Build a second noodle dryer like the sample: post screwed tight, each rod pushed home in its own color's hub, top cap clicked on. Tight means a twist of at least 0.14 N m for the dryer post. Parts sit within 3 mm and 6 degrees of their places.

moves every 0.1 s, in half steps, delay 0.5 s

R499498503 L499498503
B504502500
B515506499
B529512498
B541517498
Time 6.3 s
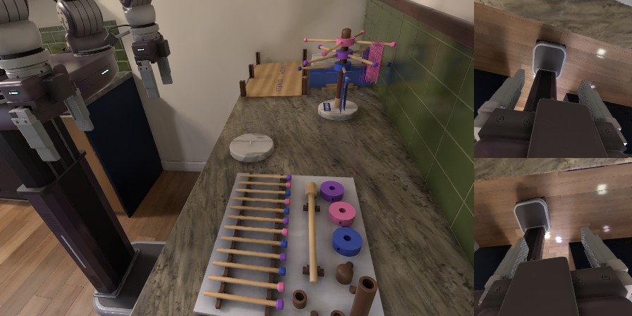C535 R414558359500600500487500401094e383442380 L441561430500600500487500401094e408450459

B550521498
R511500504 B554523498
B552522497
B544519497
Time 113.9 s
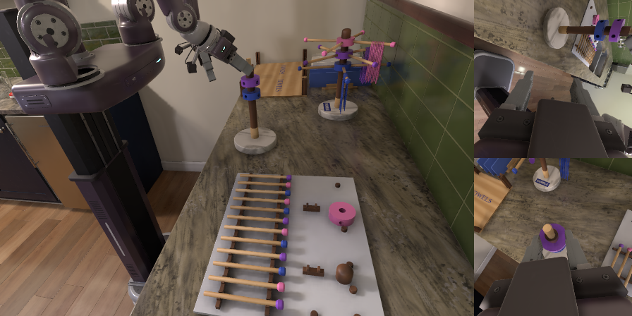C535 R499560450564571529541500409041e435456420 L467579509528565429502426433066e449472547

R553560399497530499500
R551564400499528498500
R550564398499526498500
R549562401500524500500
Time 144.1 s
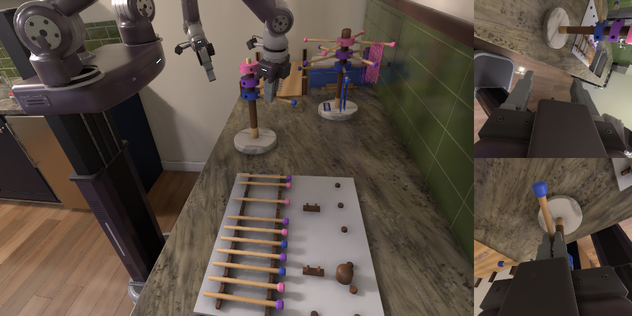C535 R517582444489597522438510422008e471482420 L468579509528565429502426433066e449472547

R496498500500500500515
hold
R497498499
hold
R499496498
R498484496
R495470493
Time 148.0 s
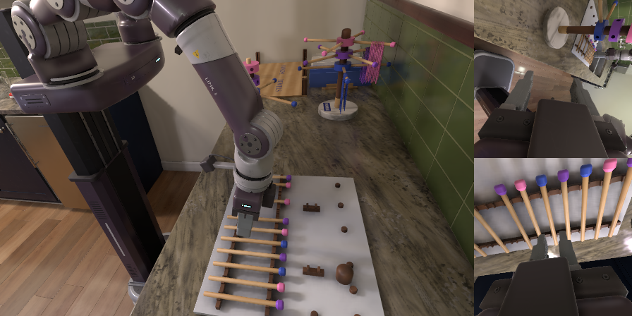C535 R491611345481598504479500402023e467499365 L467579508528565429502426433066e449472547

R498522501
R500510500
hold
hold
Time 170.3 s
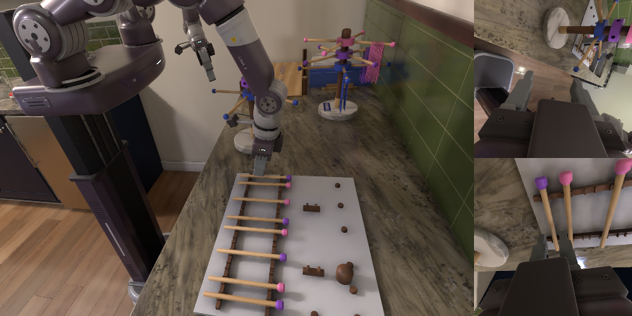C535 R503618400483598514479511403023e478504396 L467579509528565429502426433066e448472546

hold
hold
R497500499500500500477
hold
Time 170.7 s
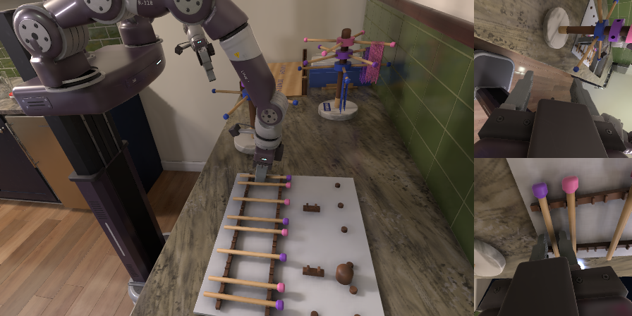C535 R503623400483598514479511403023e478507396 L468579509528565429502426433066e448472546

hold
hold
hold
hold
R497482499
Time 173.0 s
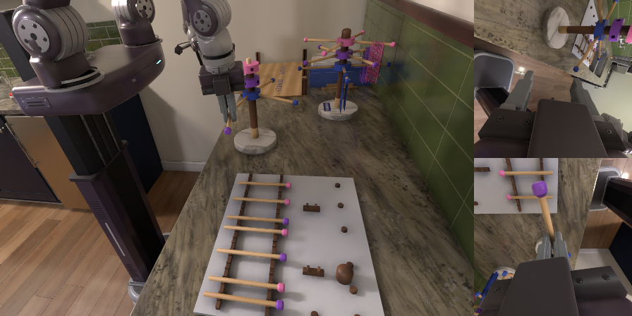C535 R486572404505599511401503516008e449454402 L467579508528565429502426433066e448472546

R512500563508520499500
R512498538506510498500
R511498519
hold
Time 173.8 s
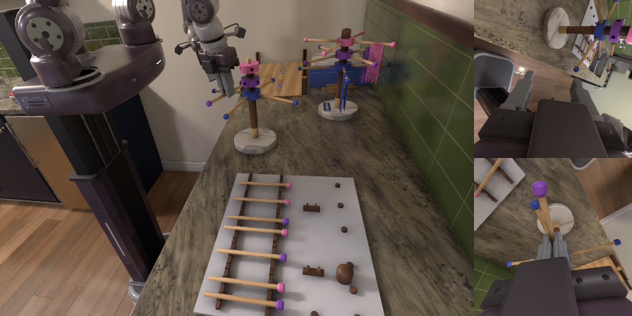C535 R487572436513598514423501564008e449454419 L467579509528565429502426433066e448472546

hold
R500498500
R503498501
R503498503
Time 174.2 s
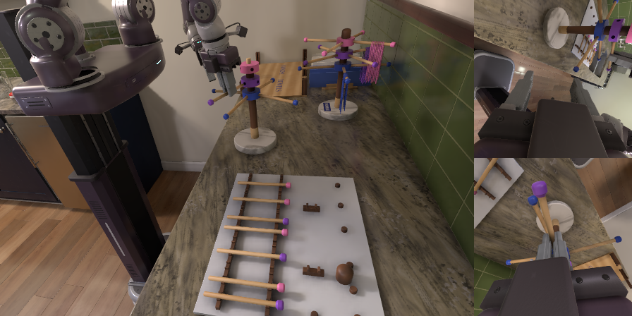C535 R488572437513598514423500564008e449454419 L467579509528565429502426433066e448472546

R504498505
R505498507
R505498507
R506498508
R506498508
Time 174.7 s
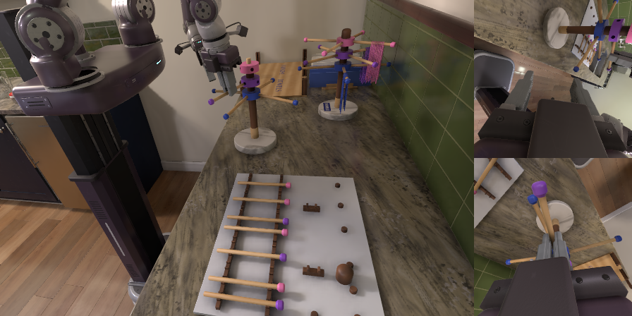C535 R488572437513598514423500564008e449454419 L467579509528565429502426433066e448472546

R505498507
R503498507
R503500507
R504498505
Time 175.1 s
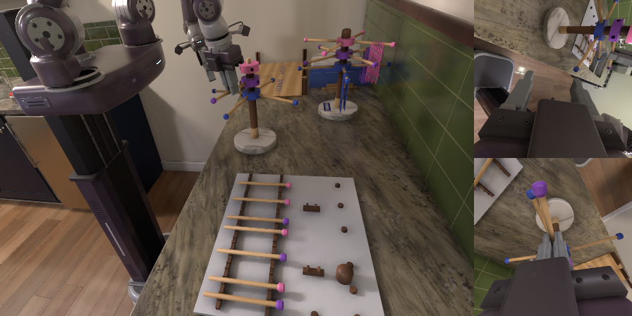C535 R490572439513598514423500564008e450455421 L467579509528565429502426433066e448472546

hold
hold
R504500494499490498500
R511500489499476498500
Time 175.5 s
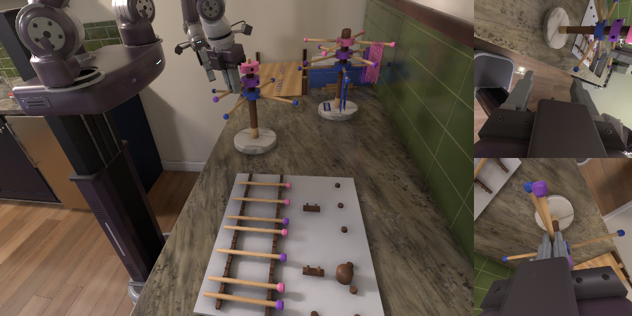C535 R491572441513598514423500564008e450456422 L468579509528565429502426433066e448472546

R523498483498454496500
R535498481497434493500
R545498483498422490500
R549500488500418489500
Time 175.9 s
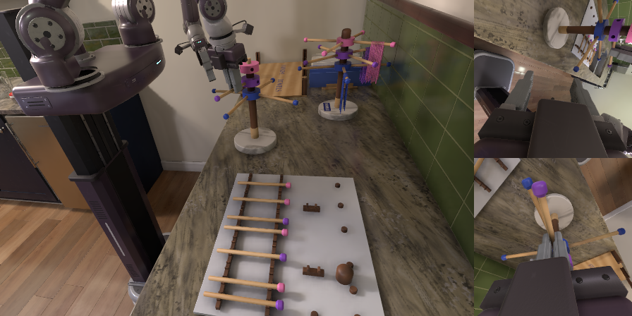C535 R492572442513598514423501564008e451456422 L467579509528565429502426433066e448472546

R550500496501416491500
R548498506501416491500
R544498512502422490500
R537498515503432492500
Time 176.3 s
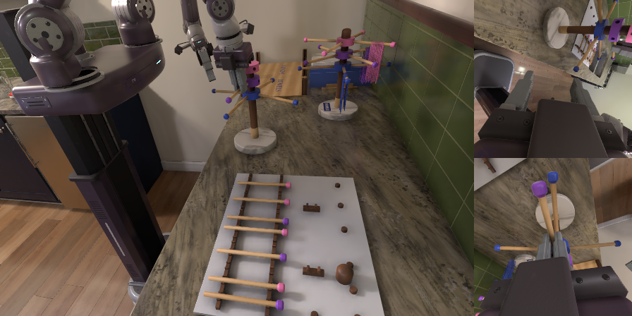C535 R498572438509598517404504529008e455459418 L467579509528565429502426433066e448472546

R529498516504440494500
R522500517507450495500
R517500514506460498500
R512500512504468500500
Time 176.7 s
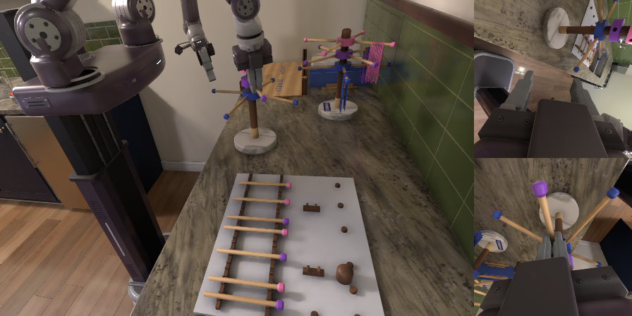C535 R509572438503598521406510468008e462466417 L468579509528565429502426433066e448472546

R506500508504478500500
R502500506504488500500
hold
hold
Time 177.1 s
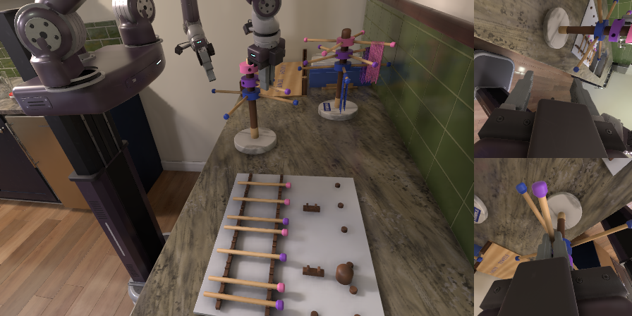C535 R515572442496597524428514433008e466472418 L467579509528565429502426433066e448472546

hold
hold
R496498500
hold
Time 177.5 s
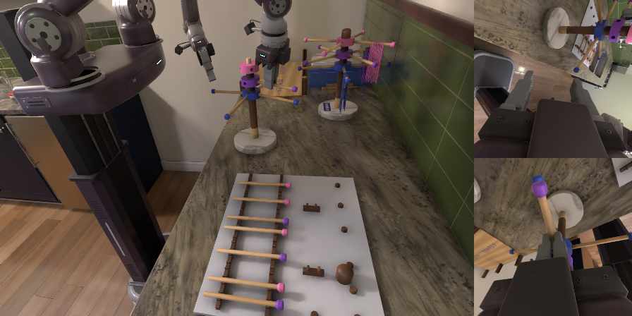C535 R517572444492596526438516423008e468474418 L468579509528565429502426433066e448472546

R496498500500500500515
R497498499
hold
hold
R497496497
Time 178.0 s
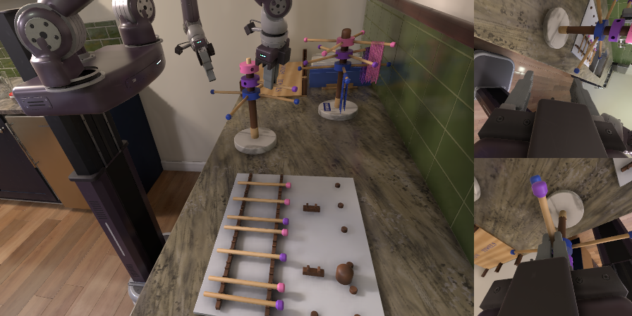C535 R517572444492596526438516423008e468474418 L468579509528565429502426433066e448472546

R497484497
R497468493500498500500
R491458473499496498500
R483462451497494497500
R478480423494490496500
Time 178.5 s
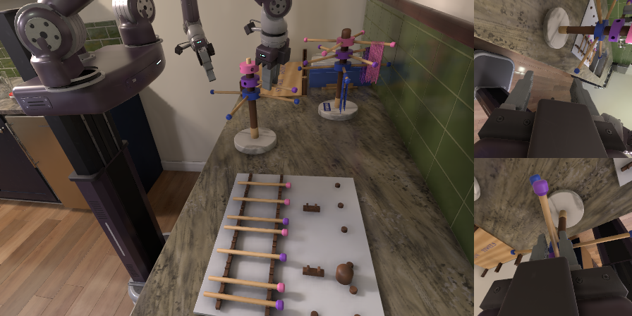C535 R517572444492596526438516423023e468474418 L468579509528565429502426433066e448472546

R473506401491486495500
R473530392489484496500
R471548393490482498500
R472560394490482498500
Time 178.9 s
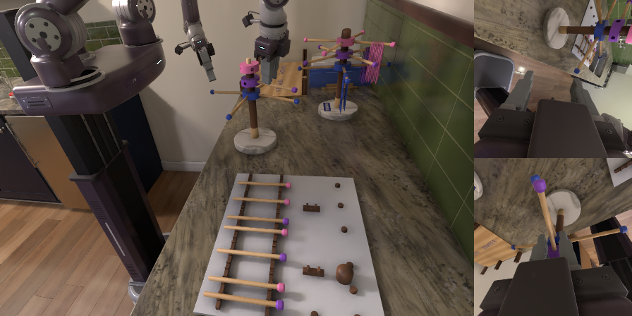C535 R515565439493597525440516422023e464468416 L468579509528565429502426433066e448472546

R472568399489482500500
R469572398489482500500
R470570400490484502500
R469572398493484503500
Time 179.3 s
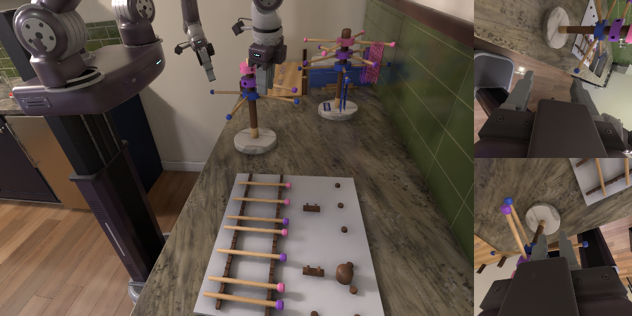C535 R510570418493598519449513415023e463466406 L467579509528565429502426433066e448472546

R471572397493484503500
R470572400493486503500
R471570402493486505500
R470568404494484507500
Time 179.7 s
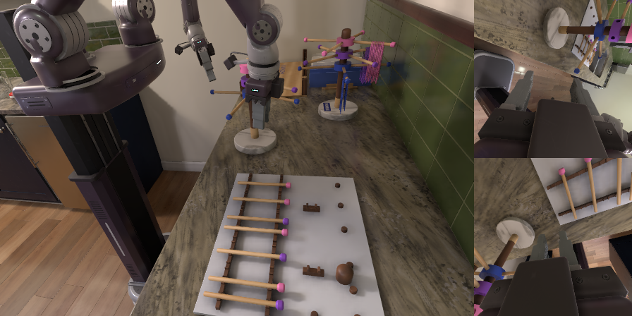C535 R504585397491599512461507408023e467474396 L467579509528565429502426433066e448472546

R472564410496486506500
R479548431498490505500
R486532456497494503500
R492514477
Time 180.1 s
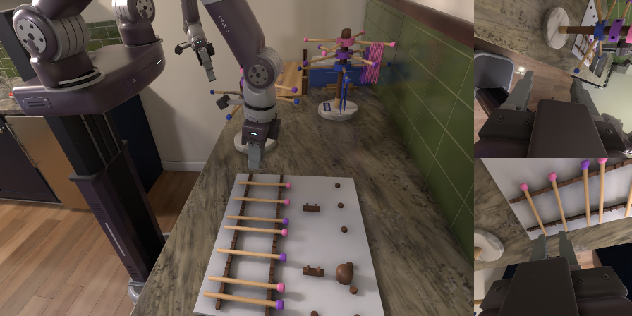C535 R499600376486599507471503404023e470485384 L467579509528565429502426433066e448472546

R495504493497498499500
Re509498496
hold
hold
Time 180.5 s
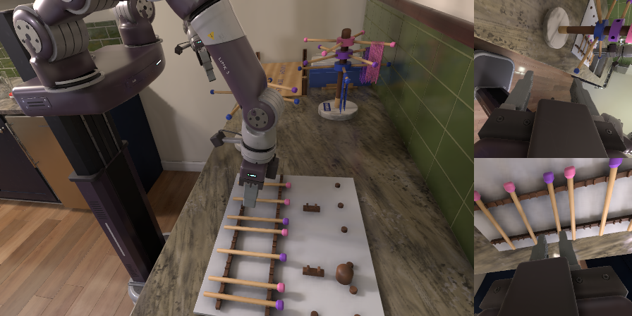C535 R495610362481598505478501402023e471496374 L467579508528565429502426433066e448472546

R498516501
R498532501
R497544499
R497546499
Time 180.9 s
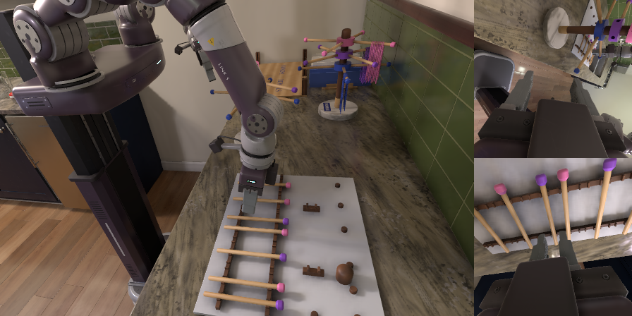C535 R494611361482598504479500402023e471496374 L467579509528565429502426433066e448472546

R498538501
R498524501
hold
R497502499
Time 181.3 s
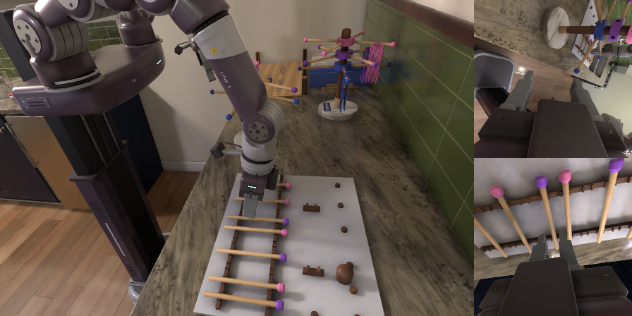C535 R494617361481598504479500402023e472501374 L467579508528565429502426433066e448472546

hold
R497498499500500500477
hold
hold
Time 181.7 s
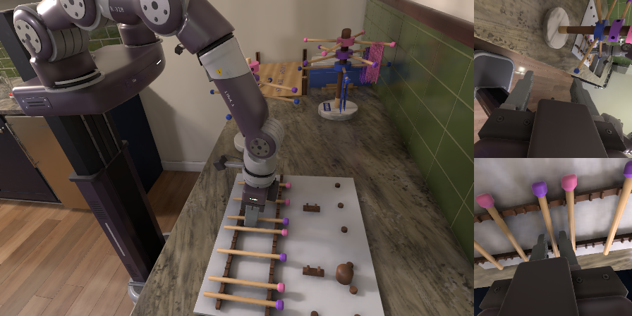C535 R494623361481598504479500402023e473507373 L467579508528565429502426433066e448472546

hold
hold
hold
R498480501
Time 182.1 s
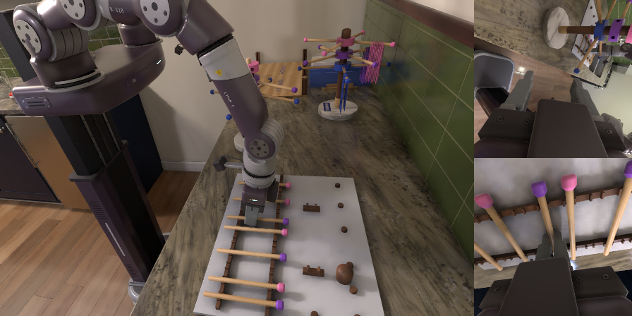C535 R494623361481598504479500402008e473507373 L467579508528565429502426433066e448472546

R498460505499506498500
R494436522497524497500
R487420540492544497500
R485410561491564493500
R482408575490580491500
R480406580492586491500
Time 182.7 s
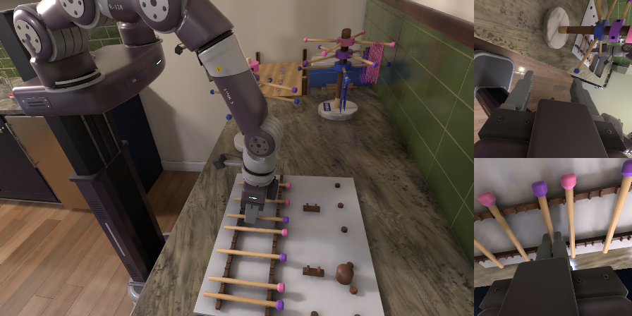C535 R494619361482598504477500403008e472503374 L468579508528565429502426433066e448472546

R480408580496586491500
R481410582501586491500
R482412584502584490500
R482424590505580491500
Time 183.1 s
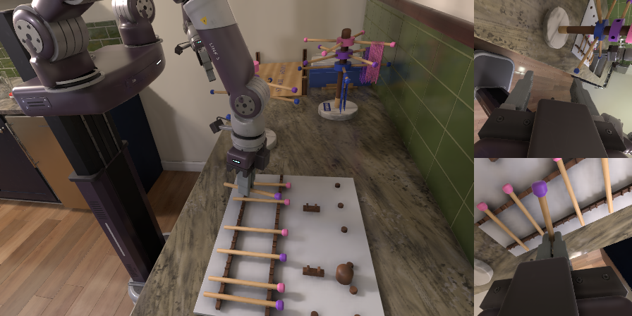C535 R492601373490599502438495422008e468482382 L467579508528565429502426433066e448472546

R485436598510578493500
R488454603513574494500
R491470611515572496500
R492486614518568497500
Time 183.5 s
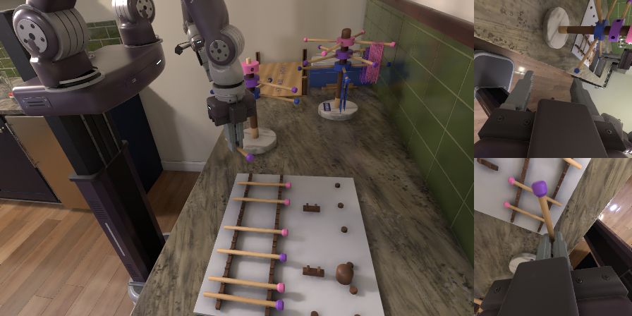C535 R488582391500600503404500473008e457463395 L467579509528565429502426433066e448472546

R498496612520558500500
R505498593516542502500
R511498571512528502500
R513498545506516499500
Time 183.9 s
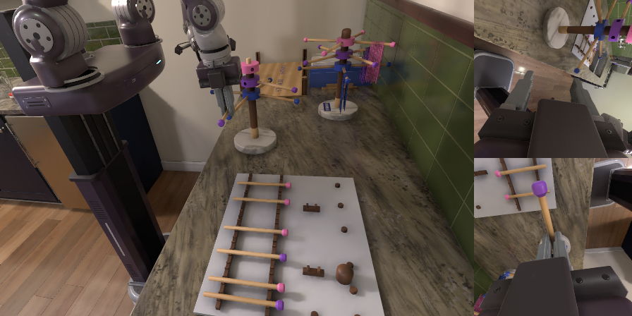C535 R486572413508599508404505528008e449454407 L467579509528565429502426433066e448472546

R510498524
R504498509
R501498502
hold
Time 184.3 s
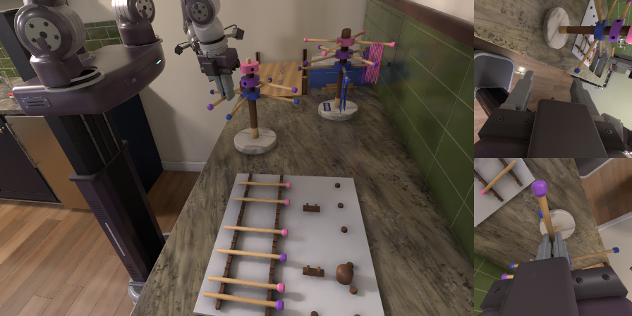C535 R487572433511598514419501558008e448454416 L467579509528565429502426433066e448472546

hold
hold
R500498500
R501498502
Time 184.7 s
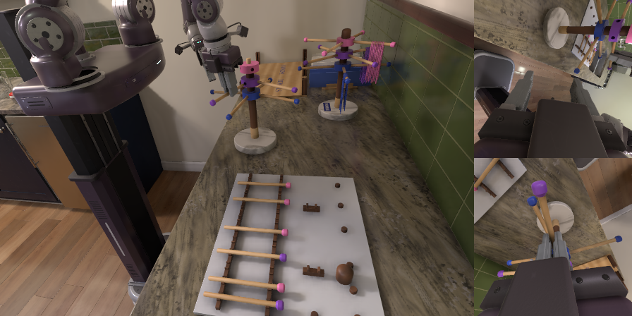C535 R489572436512598515420501561008e449455418 L467579509528565429502426433066e448472546

R502498506
R503498507
R503500507
R503500507
R505498507
R505498507
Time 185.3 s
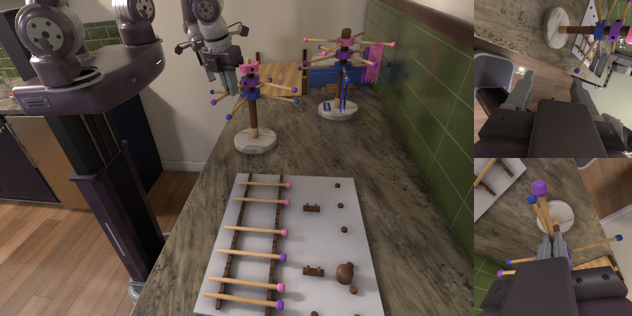C535 R489572437512598515420501560008e449455419 L467579509528565429502426433066e448472546

R505498507
R503498507
R503498507
R503498507
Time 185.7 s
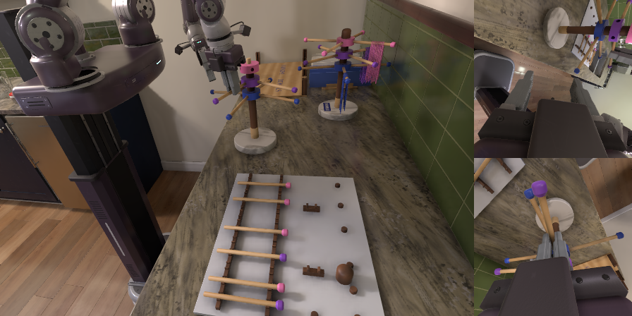C535 R491572439512598515420501561008e450456420 L467579509528565429502426433066e448472546

hold
hold
hold
hold
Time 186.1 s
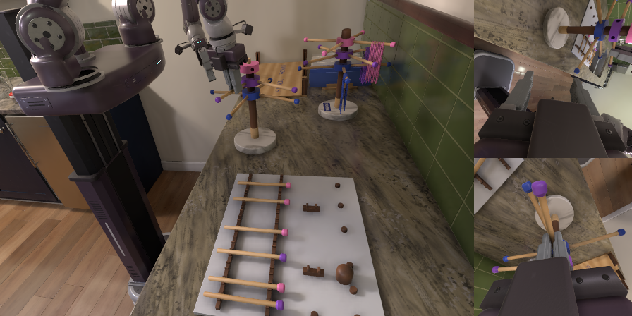C535 R492572441512598515420501560008e450456421 L467579509528565429502426433066e448472546

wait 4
R506498493499486498500
R514498487498468496500
R530498483499444494500
R544500481499422492500
R553498486498410490500
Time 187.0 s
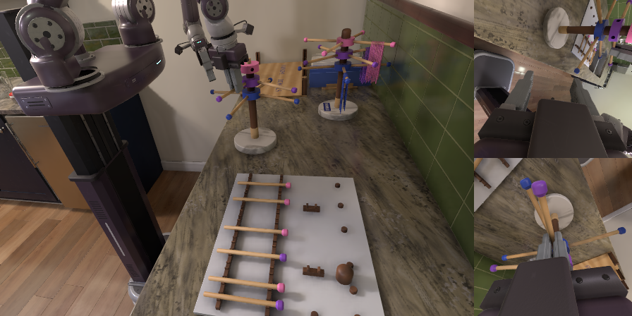C535 R492572441512598515420501561008e451456421 L467579509528565429502426433066e448472546

R557498495500406489500
R554498505502410488500
R547498513504414489500
R538498517505424491500
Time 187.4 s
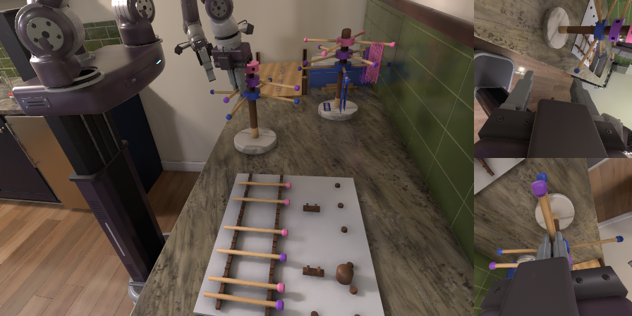C535 R497572439509598517406503533008e454459418 L467579509528565429502426433066e448472546

R530498520506436493500
R523500518507448497500
R515500515506460499500
R508500509504474500500
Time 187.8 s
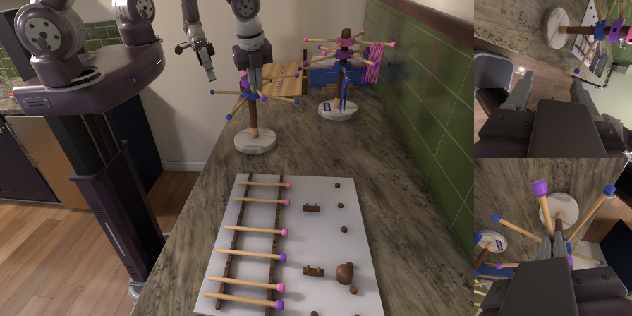C535 R509572439503598521406510467008e461466417 L468579509528565429502426433066e448472546

R502500506504484500500
R501498502
hold
hold
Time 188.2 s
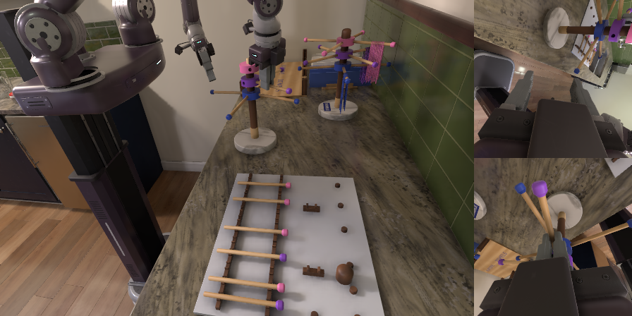C535 R516572443495597525430515430008e466473418 L467579509528565429502426433066e448472546

hold
hold
hold
R497498499
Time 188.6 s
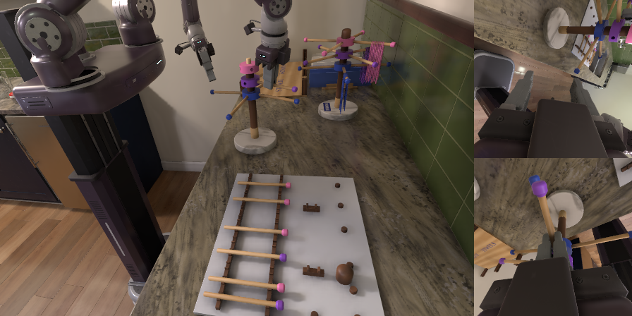C535 R517572444492596526438516423008e468475418 L467579509528565429502426433066e448472546

R496498500
hold
R497498499500500500515
hold
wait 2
